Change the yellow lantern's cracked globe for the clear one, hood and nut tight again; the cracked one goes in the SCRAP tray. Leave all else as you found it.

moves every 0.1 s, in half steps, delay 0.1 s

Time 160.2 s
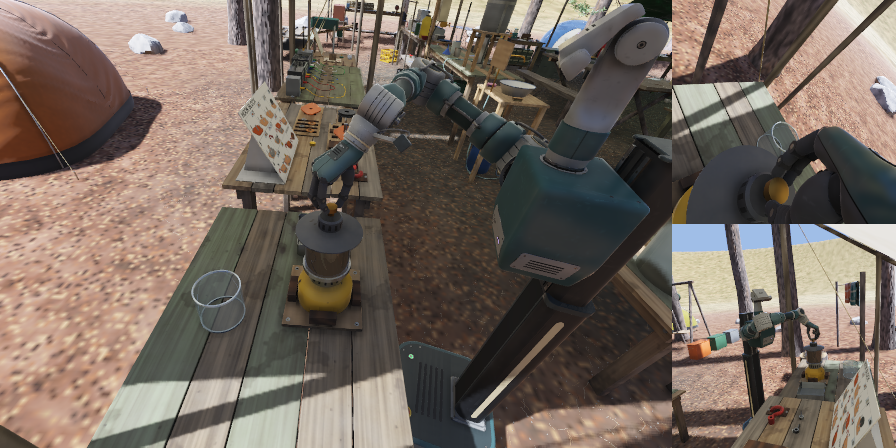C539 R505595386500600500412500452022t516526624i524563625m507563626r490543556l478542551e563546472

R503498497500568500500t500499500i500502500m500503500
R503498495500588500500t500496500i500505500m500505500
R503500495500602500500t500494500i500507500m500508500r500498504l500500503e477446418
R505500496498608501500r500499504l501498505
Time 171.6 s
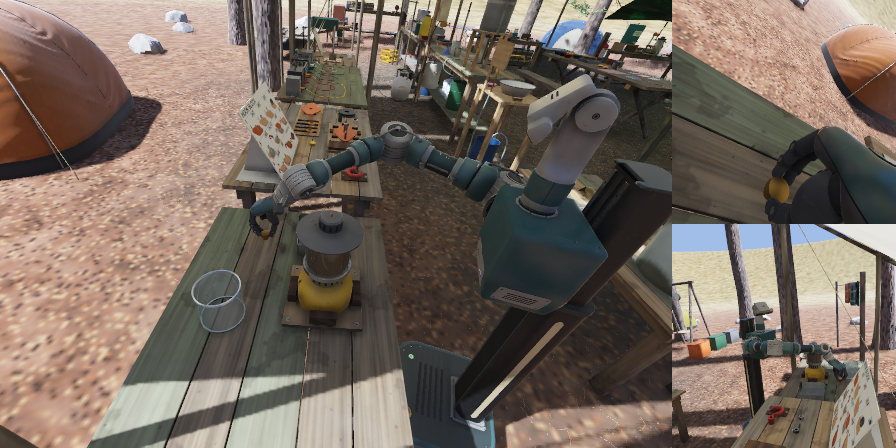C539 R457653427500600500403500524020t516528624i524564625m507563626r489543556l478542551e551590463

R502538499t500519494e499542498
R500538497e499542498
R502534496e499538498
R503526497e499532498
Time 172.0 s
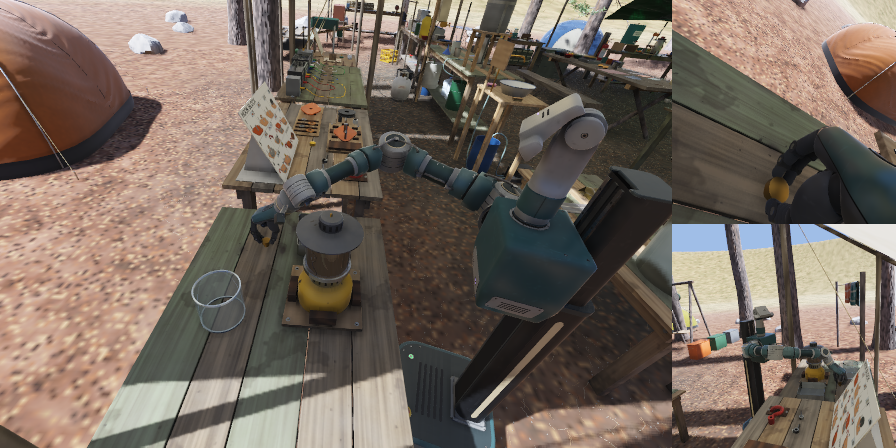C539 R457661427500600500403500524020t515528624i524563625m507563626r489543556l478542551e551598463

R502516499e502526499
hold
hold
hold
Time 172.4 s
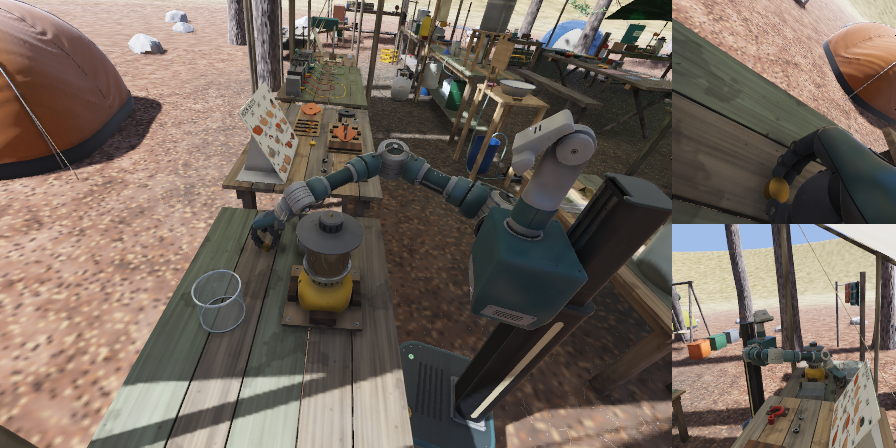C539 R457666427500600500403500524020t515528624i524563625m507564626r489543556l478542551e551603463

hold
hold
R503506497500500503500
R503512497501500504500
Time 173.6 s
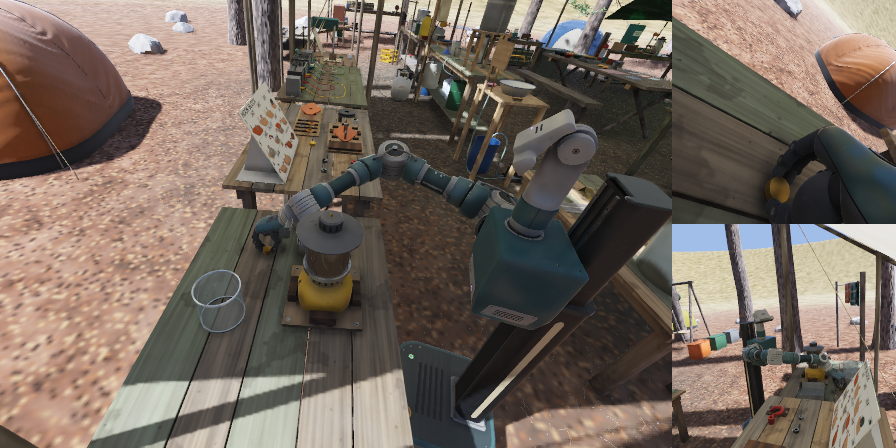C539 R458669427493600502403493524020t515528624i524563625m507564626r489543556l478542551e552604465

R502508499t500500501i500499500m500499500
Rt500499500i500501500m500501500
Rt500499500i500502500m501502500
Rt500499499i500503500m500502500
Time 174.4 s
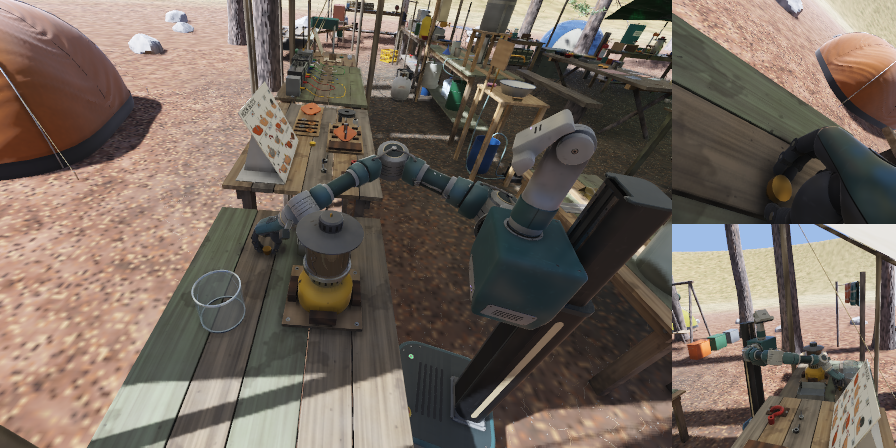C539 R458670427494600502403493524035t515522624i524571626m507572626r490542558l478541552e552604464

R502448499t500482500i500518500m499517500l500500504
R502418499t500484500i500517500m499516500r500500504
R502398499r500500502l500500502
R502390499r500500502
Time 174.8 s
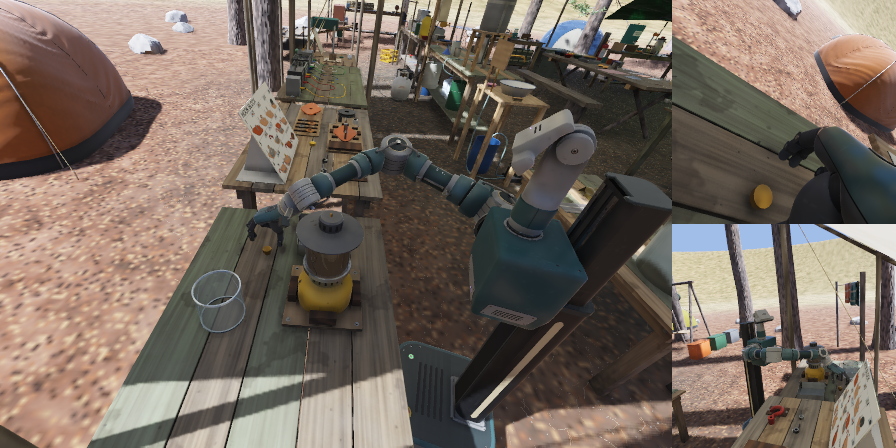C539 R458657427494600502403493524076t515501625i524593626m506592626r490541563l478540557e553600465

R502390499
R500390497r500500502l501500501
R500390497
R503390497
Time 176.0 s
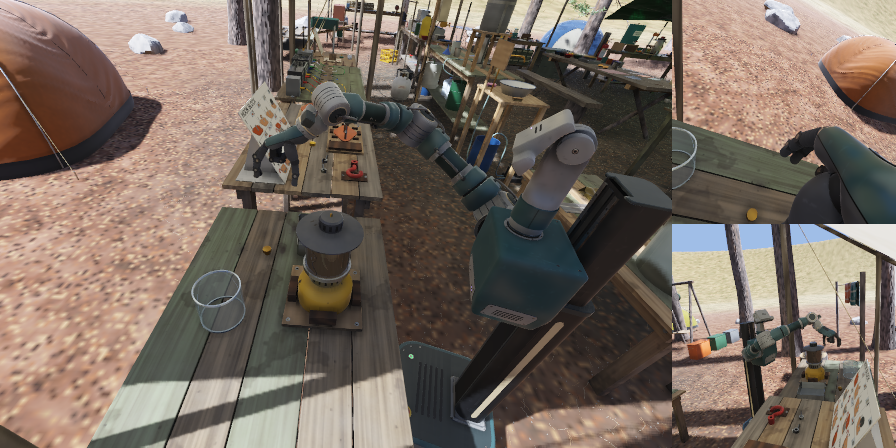C539 R471597416488597477403495525083t515498624i524595626m506595625r490541566l478539559e564576466

R567478449463500505500
R568480450464500506500
R569480449462500507500
R569480449461500506500
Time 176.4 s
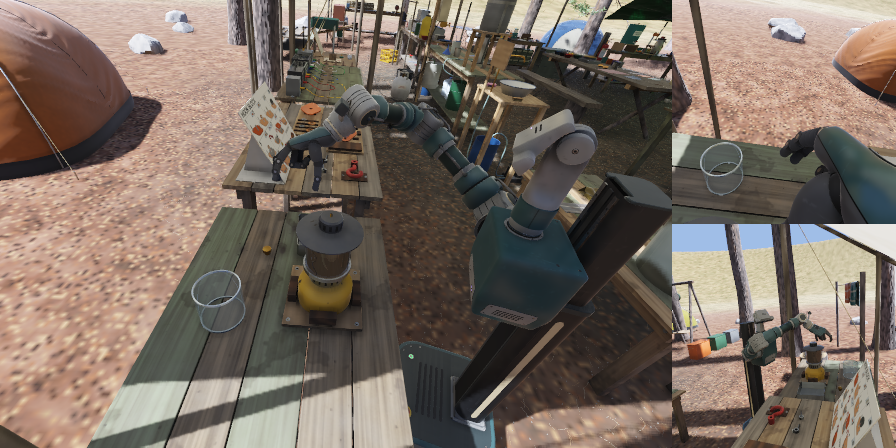C539 R485592404483586452404496527083t515498624i524595626m506595625r490541566l478539559e572577475

R569484449463500505500
R568490448464500506500e531512532
R565498450464500506500
R553516460471500505500
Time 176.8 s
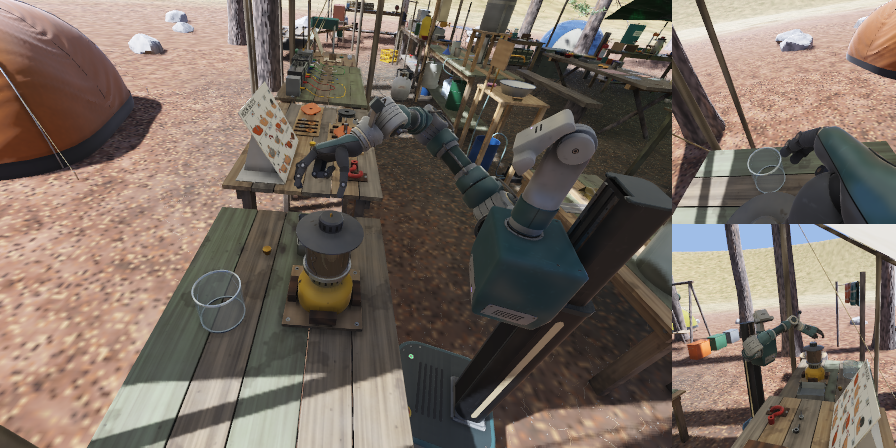C539 R500589392479568430404499528083t515498624i524595626m506595625r490541566l478539559e578580482

R534532472481500502500
R516526485490500500500
hold
hold
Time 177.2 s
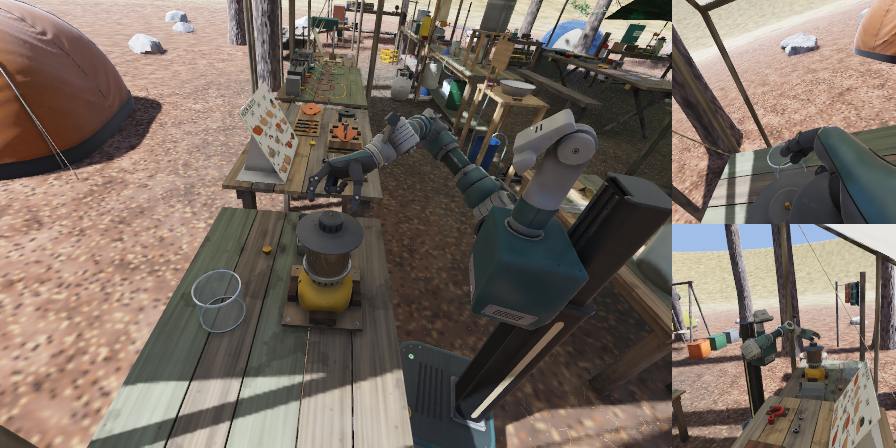C539 R506593387477558422404500529083t515498624i524595626m506595625r490541566l478539559e581584486

hold
R504516499
R507534502
R505540503
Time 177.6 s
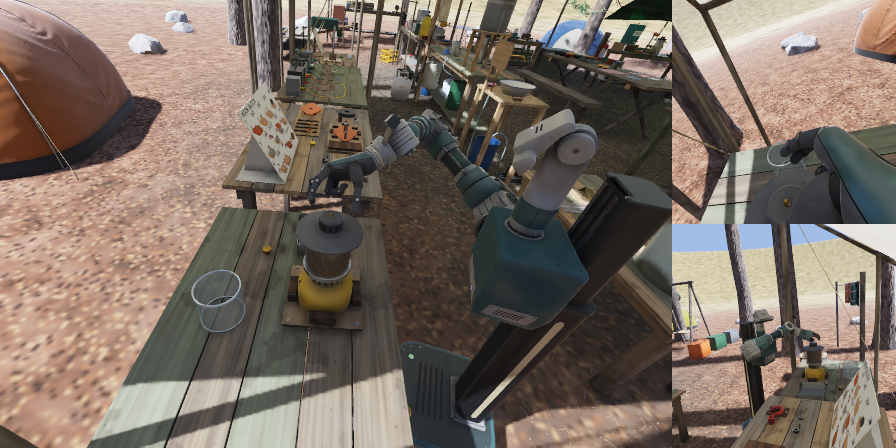C539 R506595387477559422404500528083t515498624i524595626m506595625r490541566l478539559e581585486

R503538500
R502536499
R502532496
R502518496
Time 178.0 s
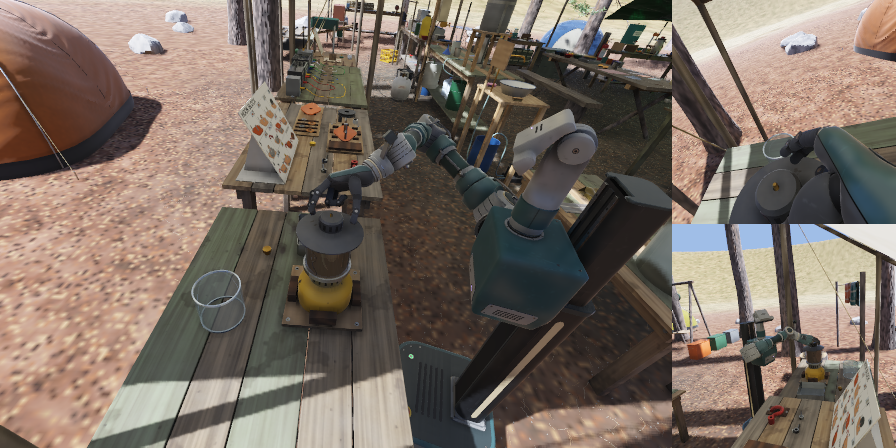C539 R506603388477558422404501528083t515498624i524595626m506595625r490541566l478539559e581589488

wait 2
Rt500503500i500498500m500497500
Rt500505500i500496500m500495500
hold
R502500499t500505500i500496500m500495500
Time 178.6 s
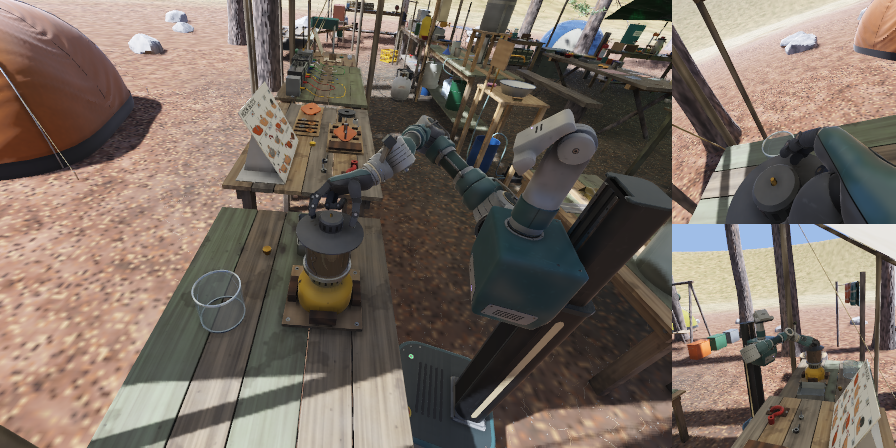C539 R506605388477559422404500528078t515500624i524594626m506593625r490541566l478539559e581590489

Rt500504500i500496500m500495500
Rt500504500m500495500
Rt500504500i500496500m500495500
Rt500504500i500496500m500495500
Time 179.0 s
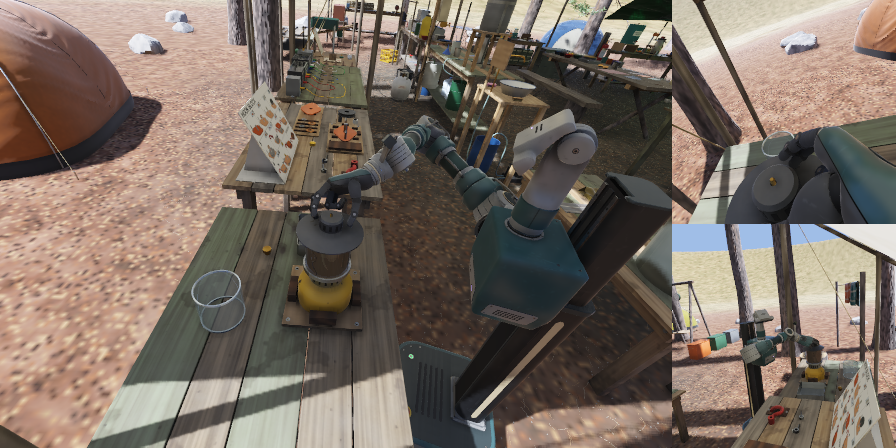C539 R507605388477559422404500528067t515506624i524589626m506587625r490541566l478539559e581590489

Rt500504500i500496500m500495500
Rt500504500i500496500m500495500
Rt500504500i500496500m500495500
Rt500504500i500496500m500495500
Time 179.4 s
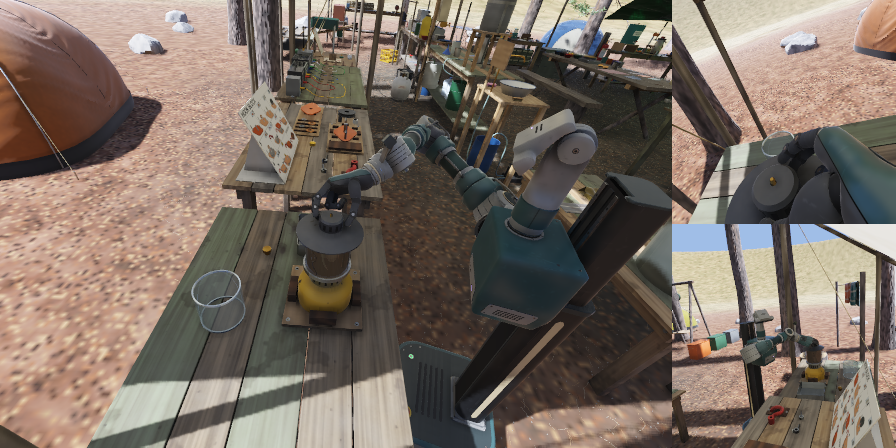C539 R506605388477559422404500528058t515510624i524584626m506581625r490541566l478539559e581591489

Rt500504500i500495500m501500500
Rt500504500i500495500
Rt500499500i500495500
Rt501511499m500492499r500500499l501500499
Rt502524496i499489498m499486497r500500497l501500497
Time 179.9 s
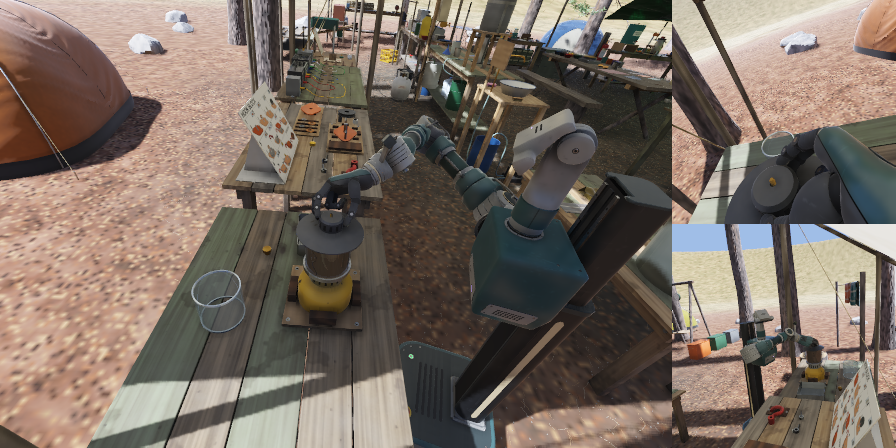C539 R506605388477559422404500529052t515513625i524580626m507581625r490541566l478539559e581590489

Rt503535491i498483497m499482495
R502496496r500500497
R502476496t503535490i498481496m500481494r500500497l501501497e506484498
R502450496
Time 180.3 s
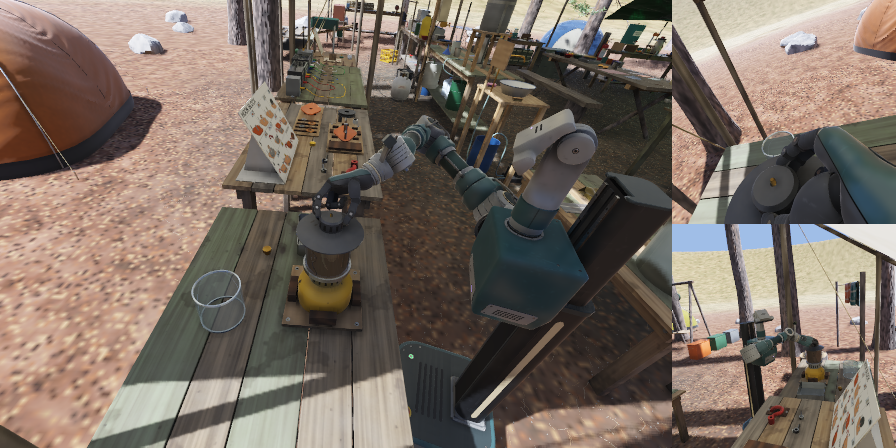C539 R506604388477559422404501528048t515516624i524579626m506579625r490541563l479539557e581590489

R502422499r500500497
R500404497m499481495r500501497l500500498
R503398485
R502406465500502500500r500501497l500500498e488446463
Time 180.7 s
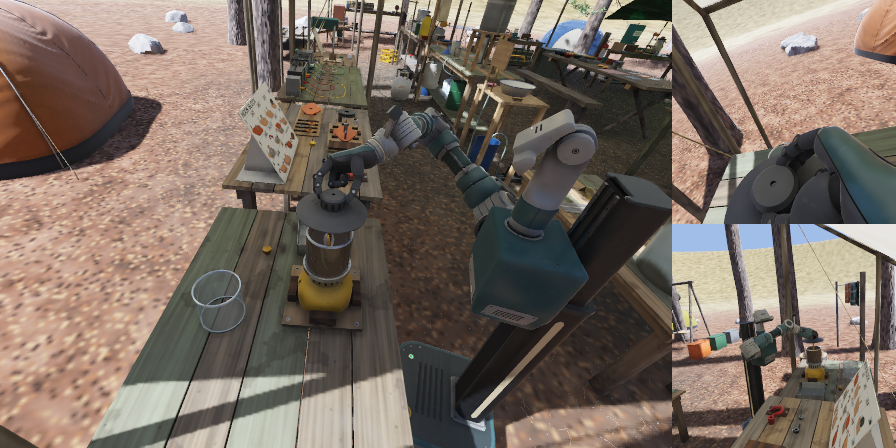C539 R506587388477558422404500528048t515516624i524579625m506578625r490541559l479540553e582583486

R504440432500504500500e476442448
R506476403501508502500e464446434
R506496390500508500500r500501498l500501499e460450422
R505498388500508500500
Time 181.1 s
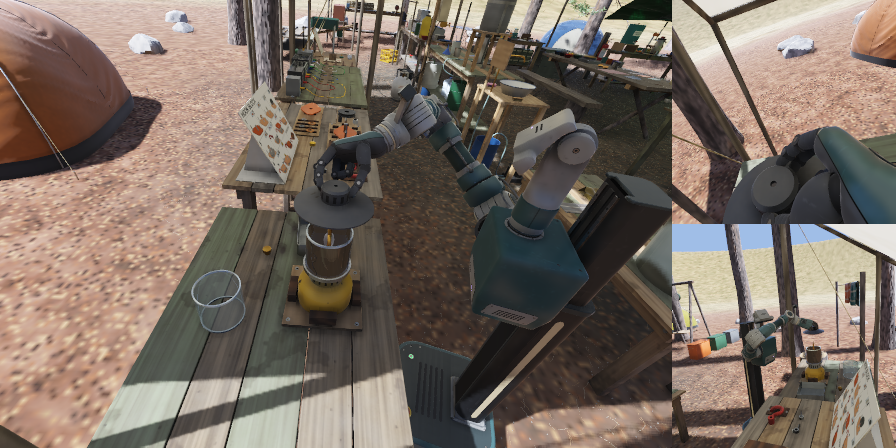C539 R507577372474559424405500532047t515516624i524579625m505578625r490541557l479540552e576571475

R506498390498508501500
R508502388498508501500
R507508391500508500500
R507518394500508500500
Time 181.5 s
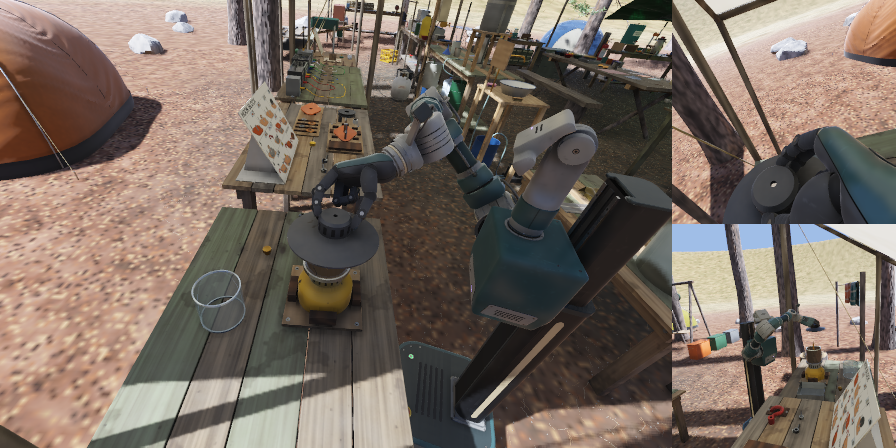C539 R507577349470559425407500538047t515516624i524579625m505578625r490542556l478541551e568562455

R506538403500508500500
R507558413500508500500
R504578435e477506434
R503594456498502501500
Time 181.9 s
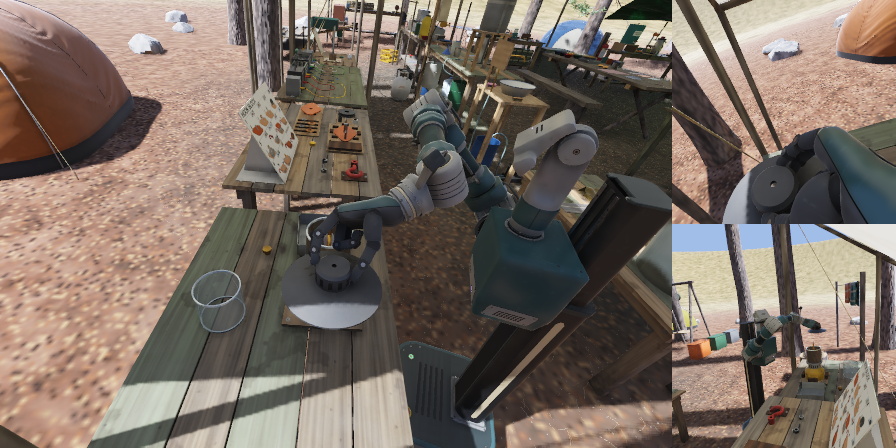C539 R507586329466559427410500543047t515516624i524579625m505578625r490542556l478541551e562558435

R504602479
R504606492
R503606497e451568493
R504606499e435606499
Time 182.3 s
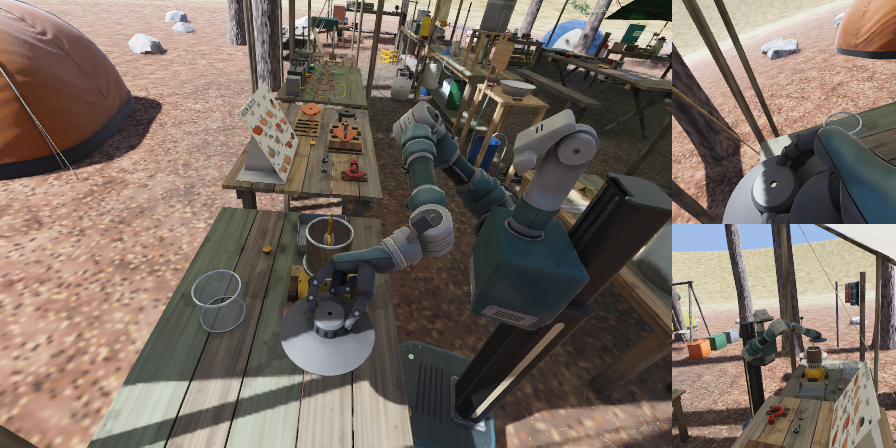C539 R507609325465559427410500543047t515516624i524579625m505578625r490542556l478541551e556564428

R503604500e433630503
R502604499e443638502
R502604499e457642501
R502604499498502501500e470650501
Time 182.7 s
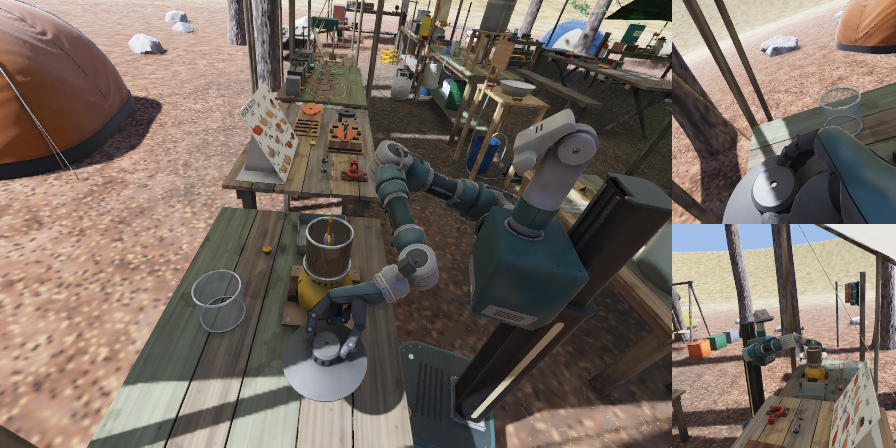C539 R507632324465559427410500543047t515516624i524579625m505578625r490542556l478541551e542589428

R502604499
R502604499
R502592499e508644507
R501576502e512632511
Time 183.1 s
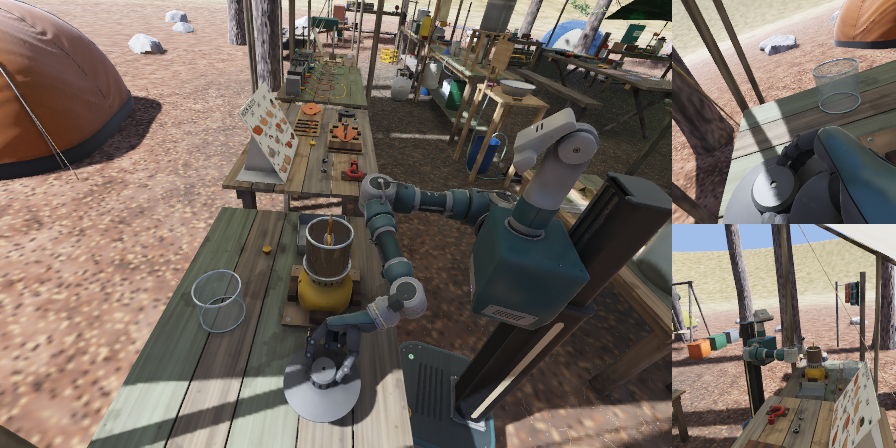C539 R507655324465559427410500544047t515516624i524579625m505578625r490542556l478541551e538614427

R500556503e505544503
R502530499e496480495
R502514499
hold
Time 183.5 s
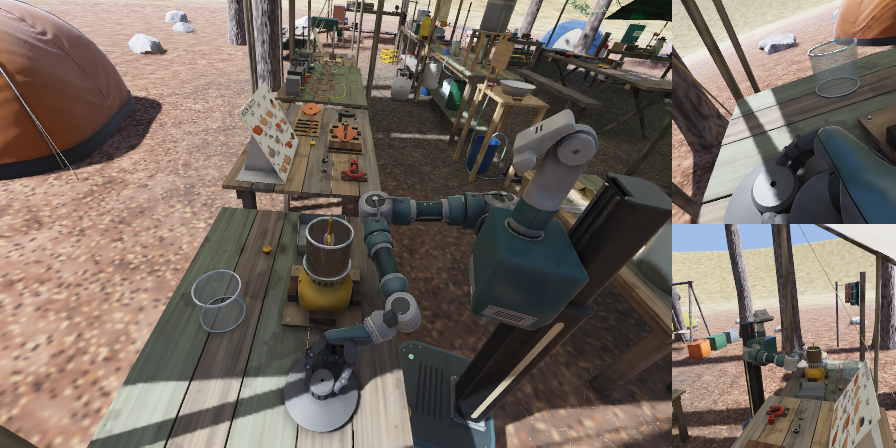C539 R507665324465559427410500544047t515516624i524579625m505578625r490542556l478541551e539628428

hold
Rt501518497i499491499m500491498
Rt500501500i499500500m500499500
R502498499t500499500i500501500m500501500
Rt500499500i500502500m500502500
Rt500499500i500502500m500502500
R503494500t501498500i500503500m500503500
R503474500t501491500i500508500m500508500r500500503l500500502e502510506
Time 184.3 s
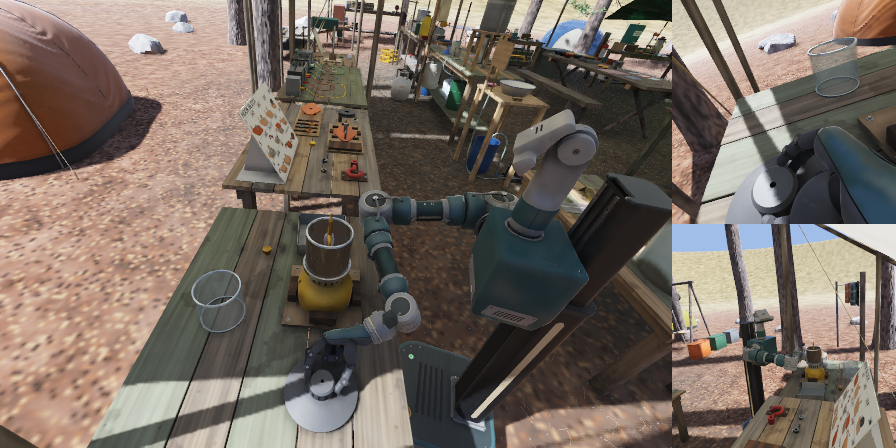C539 R507665324465559427410500544053t514513625i524581625m505580625r490542556l478541551e539628427

R501448502t501488500i500513500m501513500r500499504l500499503e503516510
R501420502t500485500i500516500m501516500r500497504l501498507e499492506
R501398502t500488500m501513500r500500504e494450502
R502388499m500507500r500500504e491402502
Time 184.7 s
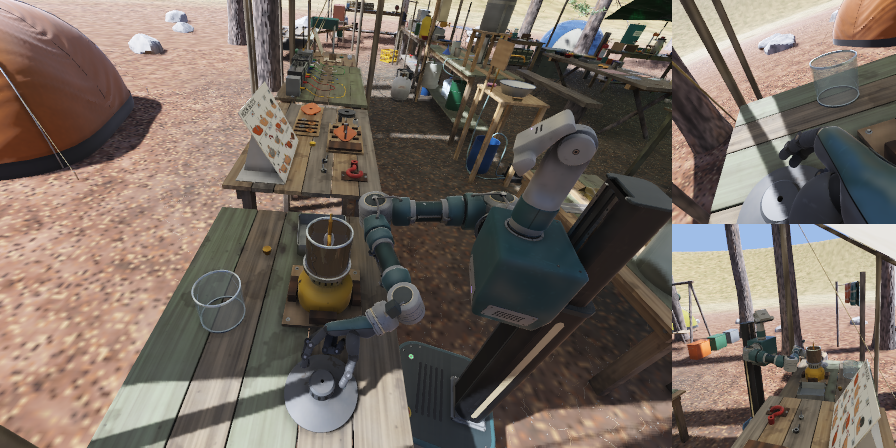C539 R507655325465559427410500544077t515501625i524594626m506593626r490541560l478540554e539628429

R503388497m500502500r500500504e498370501
R503388497r500499503l500500502e511354504
R503390500r500500502e527348504
R503390500502500499500r500500502e539356504
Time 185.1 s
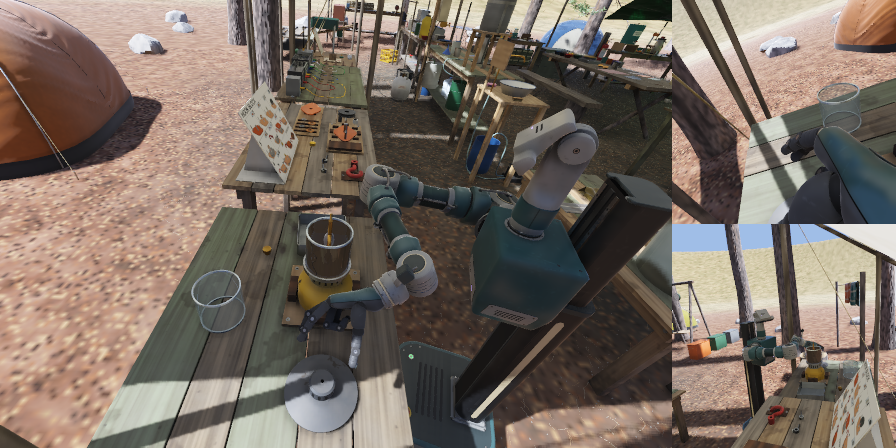C539 R507631324464559427410500544091t515494625i524600626m506600626r490540564l479539559e539602429

R501388502e551364505
R501390507e557382510
R501394520500502500500e560400521
R499410550500506500500e552432543
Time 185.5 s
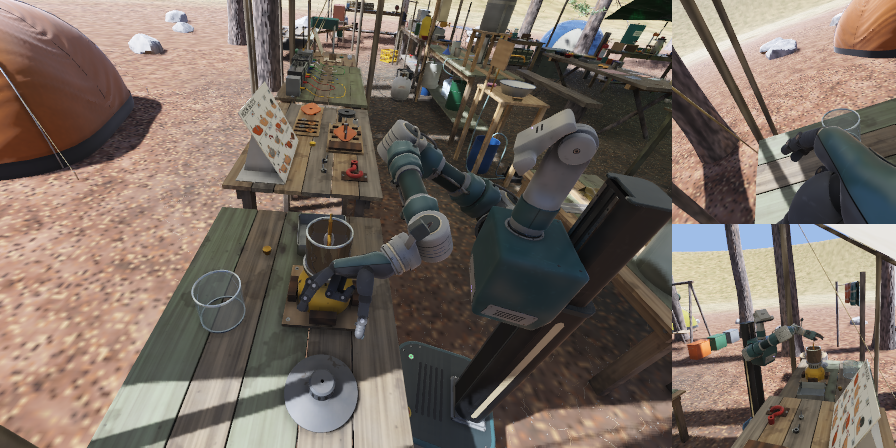C539 R507607325464559427410500544091t515494625i524600626m506600626r490540566l479539560e550573429

R498430577503508500500
R497460598503512500500
R499484607502514499500
R498496609500514500500
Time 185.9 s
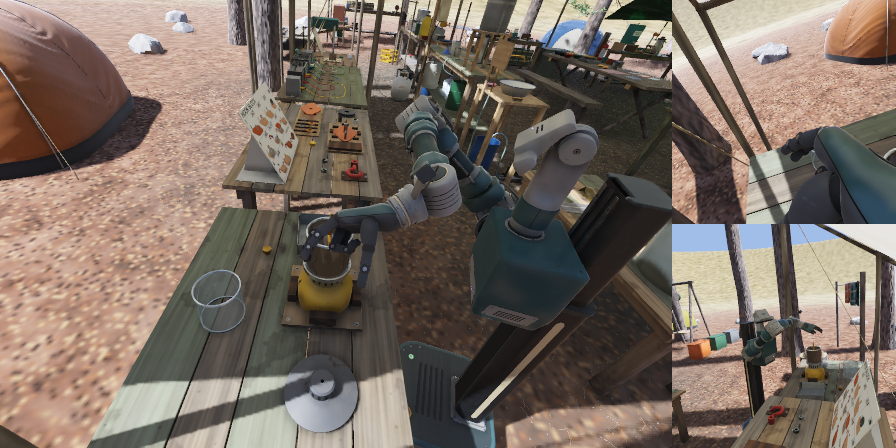C539 R506591340460559430413500550091t515494625i524600626m506600626r490540566l479539560e559563441

R497498611501514502500e528524588
R497500611503514500500e531526586
R497504608502514499500e538524582
R497514605502514499500e542524577
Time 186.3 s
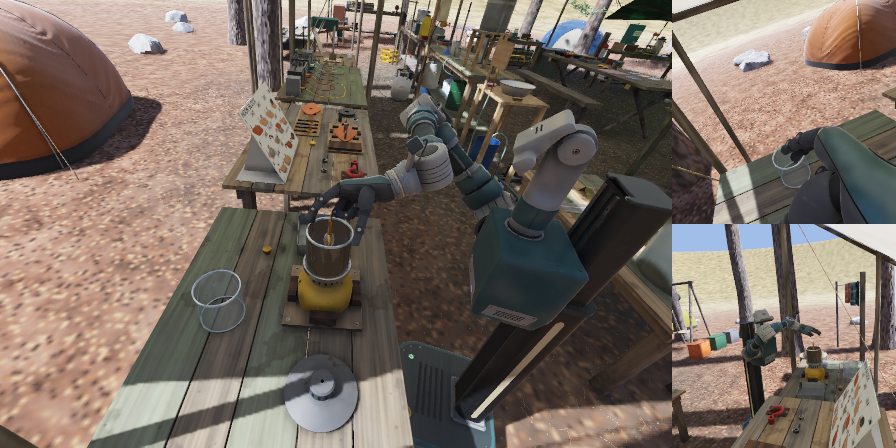C539 R506591365453559435419500558091t515494625i524600626m506600626r490540566l479539560e566567460

R498528597502512499500
R499542565502510499500
R499550534
R499534508
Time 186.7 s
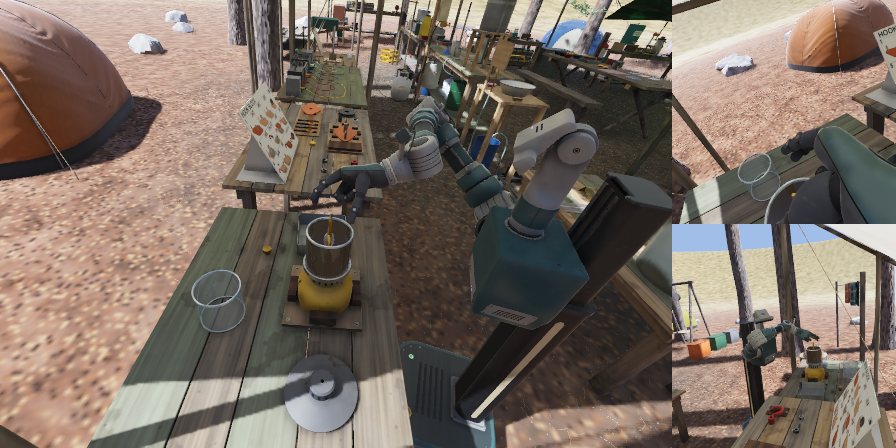C539 R506597385448560439424501565091t515494625i524600626m506600626r490540566l479539560e574573475

hold
hold
hold
Rt500499499i500502499
Rt500492498i499510496m500505498r500499505l500500501
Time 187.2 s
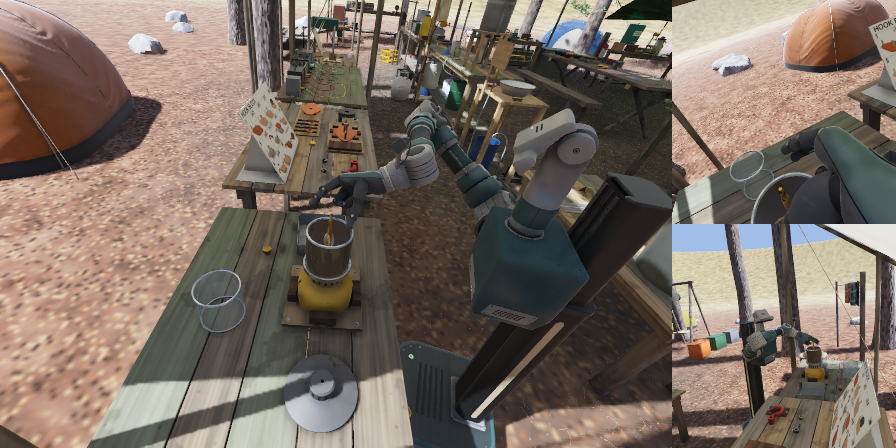C539 R506601387448560440425501566091t515494625i524600626m506600626r490540566l479539560e574575476

Rt500481492i498519490m499515493r498509529l500500515
Rt501474486i498526485m498525487r496543547l497521540
Rt500478485i498518488m498525485r496582535l492562539
Rt498487488i499513490r497580511l490583510
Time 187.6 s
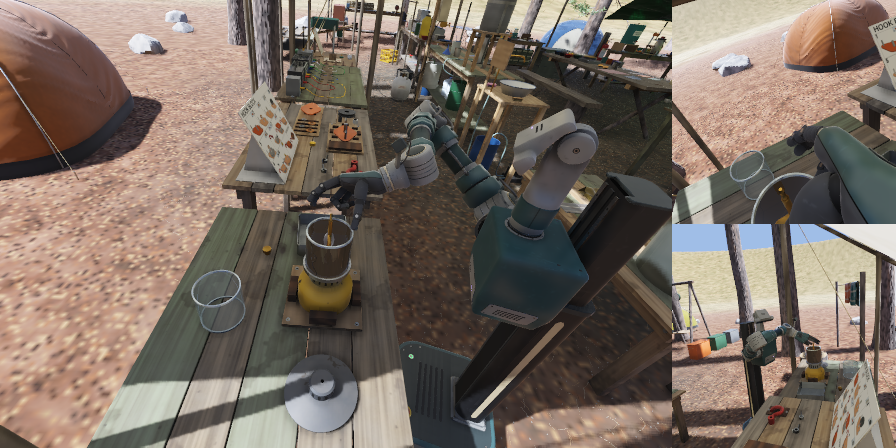C539 R506601387448560440425501566096t515477618i522617617m505613619r489548595l479539577e574575476

Rt500494493m499508494r501552492l493563489
Rt500498497r502520491l499530482
Rr502507496l500510490
R506508498t500501501i500499501m500499500r500500501l501504497
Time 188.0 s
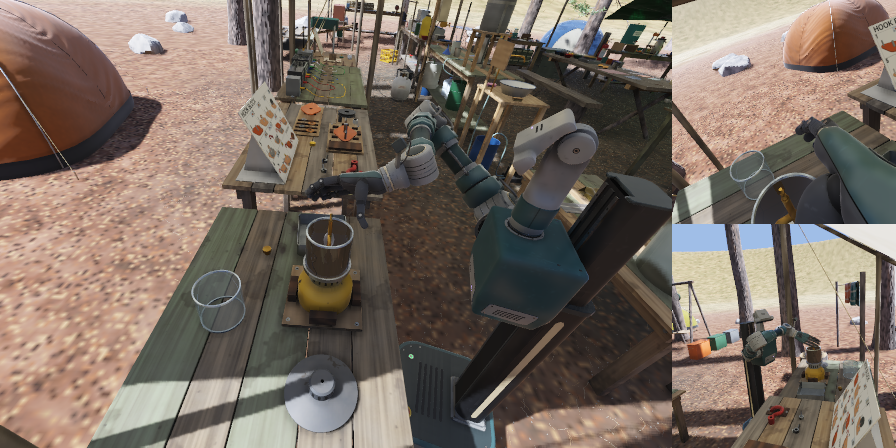C539 R506601387448560440425501566096t515464606i521630607m504630608r487628606l469619589e574575476

R515524496t500508506i500495504m500497502r500498502
R515536496t500502501i500498501m500499500
R509542495t500509506i500494503m500497502
R503544495t500498499i500501500m500499501
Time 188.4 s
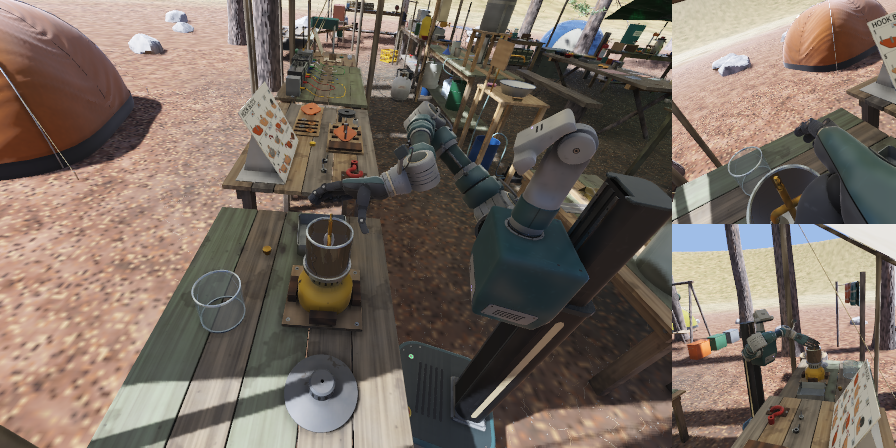C539 R508605386448561440425500566096t515468610i521627610m504628609r487628607l470622587e573577477

R502542496t500502502i500498502
R502542499t500508505i500494503m500498501e491518502
R502540499t500497498i500501499m500500501e493514501
R502530496t500496497i500503498
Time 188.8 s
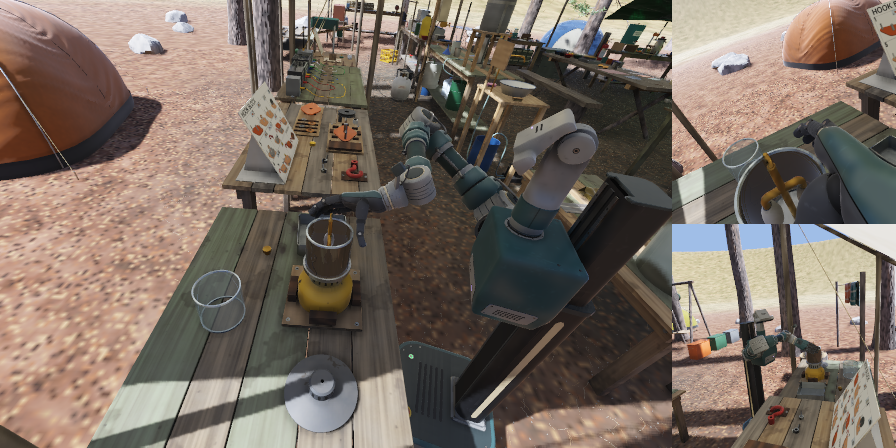C539 R508615386448561440425501566096t515471612i521624611m504627610r488628607l470622587e571581477

R500514497
Rm500501500
hold
hold
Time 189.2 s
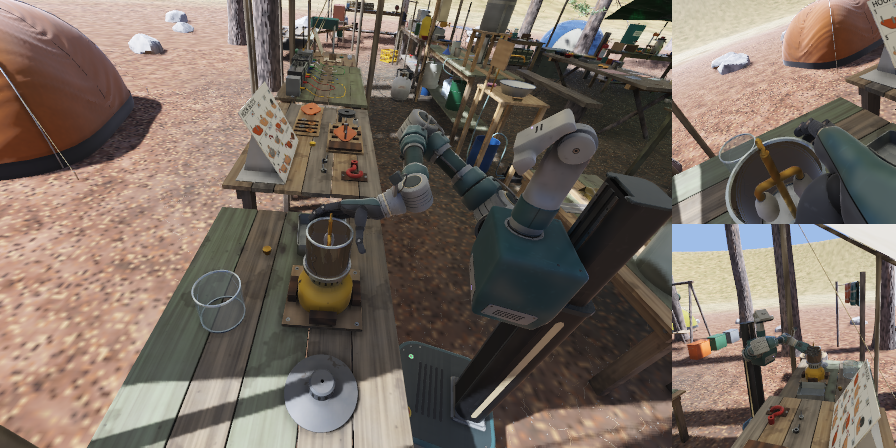C539 R508619386448561440425501566096t515467609i521627609m504627611r488628607l470622587e569583477

Rt500503504i500496504m500494505r500495504l501495505
hold
Rt500504503i500495504m500494504r500495504l501495505
Rt500503502i500494505m500494504r500495504l500494505
Ri500494504m500494504r500495504l500495504
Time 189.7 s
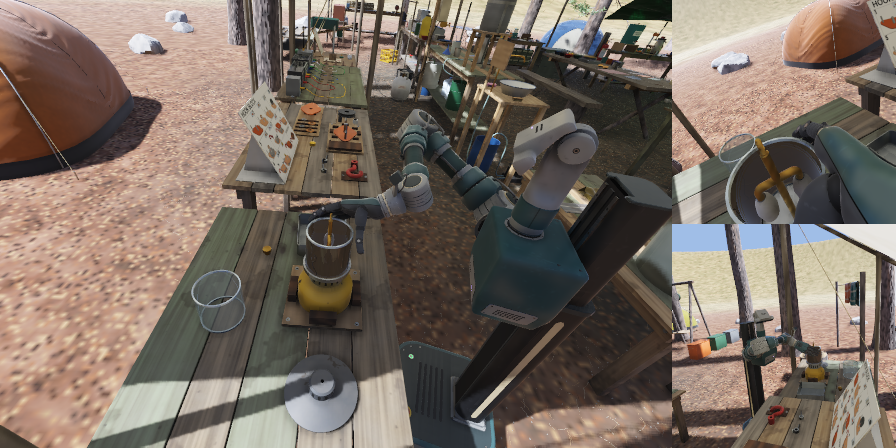C539 R508619386448561440425501566096t515470613i521623613m504622616r488623611l472615594e570583477

Rt500502501i500494504r500495504l500495504
Rt500502501i500493504m500495503r500495503l500494504
Rt500504502i500499500m500495503r500495503l500493505
Rt500505503m500495503r500495503
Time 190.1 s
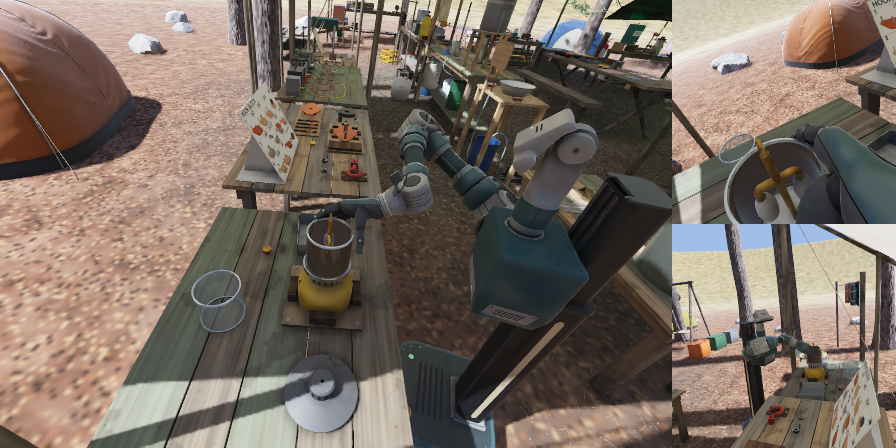C539 R508619386448561440425501566096t515473614i521616618m504616620r488617616l472608600e570583477

Rt500505503m500495503r500496503l500497502
Rt500505503i500501499m500500501r500496503l500496502
Rt500504503i500502500m500500499r500495503l500496502
Rt500504502i500502499m500500499r500494502l500497502
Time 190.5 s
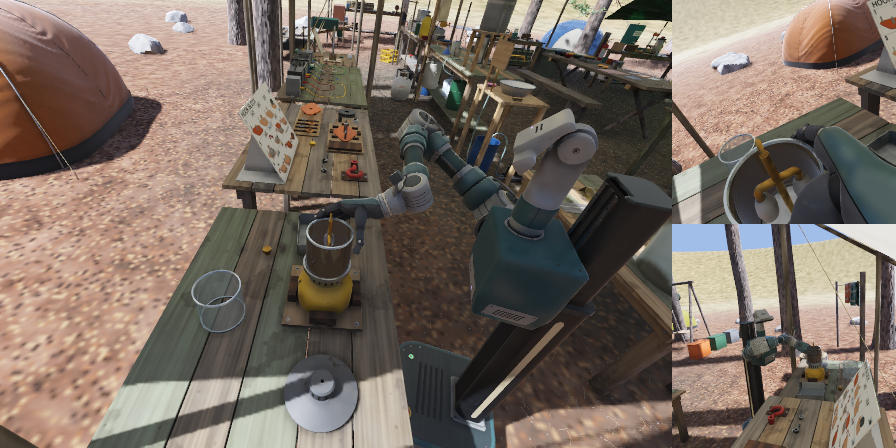C539 R508619386448561440425501566096t515479618i521617617m504612623r488612619l472600604e570583477

Rt500505503r500494501l500498501
Rt500506503r500499500l500496502
Rr500501500l500495502
Rt500504502r500502500
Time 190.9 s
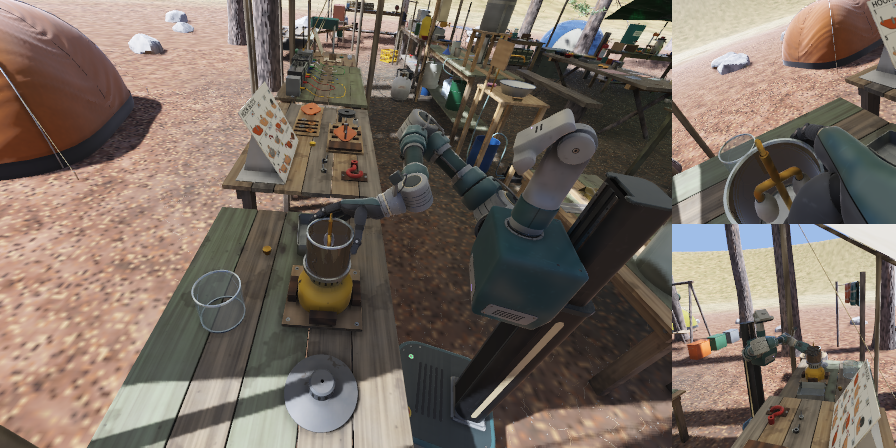C539 R508619386448561440425501566096t515484621i521619616m504613622r488608620l472596607e570583477

Rt500504501i500499500m500499500r500502499l500509496
Rt501515503i500494503m500496501l500514492
Rt501526504i500489505m500492502
Rt500526503i499488505m500490502r500498501
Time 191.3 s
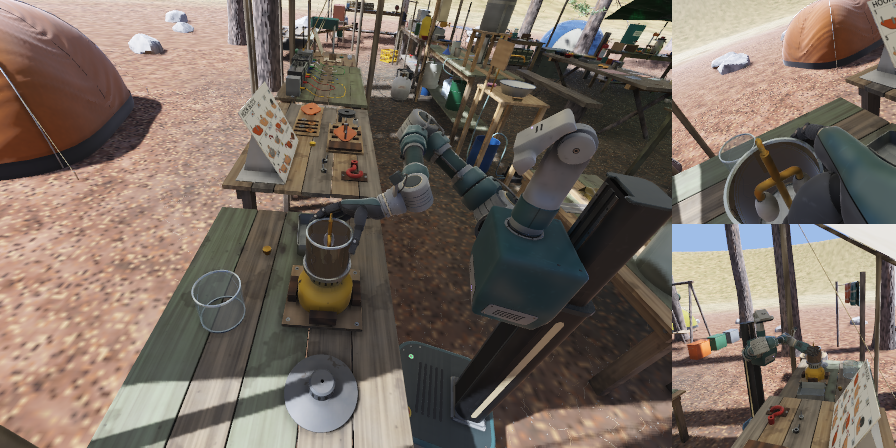C539 R508619386448561440425500566096t515490623i521617617m504613621r488610620l473600604e569583477

Rm500488502r500497501
hold
Rm500488502r500499500
Rr500499500
hold
R502486496i500490503r500497501
R502462496
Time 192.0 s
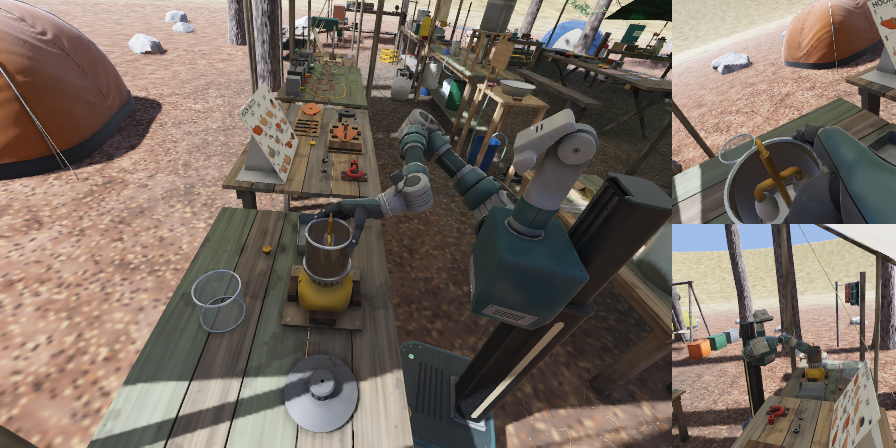C539 R508619386448561440425500566096t515493624i521615618m504613622r487610620l473605602e570583477

R502430499
R502404499
R502390499
R503388497e529456492
